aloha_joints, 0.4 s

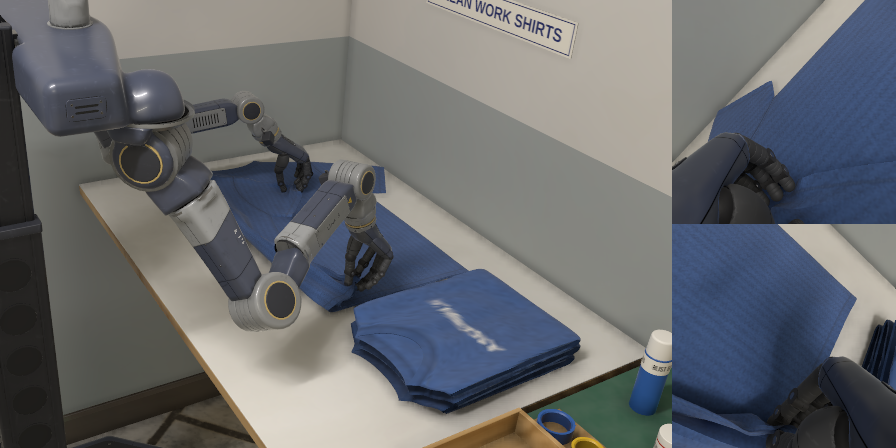R joints 38 39 -59 90 27 -93 25, 495 -186 838, -34 0 -94, 94 1 -34, 0, tips 15 36 125, 21 50 126, 3 52 127, -13 47 122, -27 49 110. L joints 45 43 -56 71 40 -61 -8, 608 268 819, 0 0 -100, -97 26 0, 25, tips 15 -26 125, 21 -67 125, 4 -66 126, -12 -65 122, -28 -68 109. Torso joints 578. Base. Camera -302 -1289 1692, 49 73 -47, 85 -53 7
[0.783, 0.758, -0.982, 1.243, 0.699, -1.057, -0.141, 0.26, 0.015, -0.026, 0.125, 0.021, -0.067, 0.125, 0.004, -0.066, 0.126, -0.012, -0.065, 0.122, -0.028, -0.068, 0.109, 0.667, 0.685, -1.026, 1.570, 0.479, -1.631, 0.431, 0.00, 0.015, 0.036, 0.125, 0.021, 0.050, 0.126, 0.003, 0.052, 0.127, -0.013, 0.047, 0.122, -0.027, 0.049, 0.110, 0.578, 0.000, 0.000, 0.000]

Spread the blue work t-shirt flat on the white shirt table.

[0.773, 0.765, -0.979, 1.229, 0.702, -1.052, -0.141, 0.11, 0.015, -0.034, 0.125, 0.021, -0.059, 0.125, 0.004, -0.057, 0.126, -0.012, -0.056, 0.122, -0.028, -0.061, 0.109, 0.667, 0.685, -1.025, 1.569, 0.480, -1.631, 0.431, 0.00, 0.020, 0.079, 0.102, 0.018, 0.027, 0.114, 0.005, 0.036, 0.119, -0.013, 0.048, 0.122, -0.027, 0.049, 0.110, 0.578, 0.000, 0.000, 0.000]
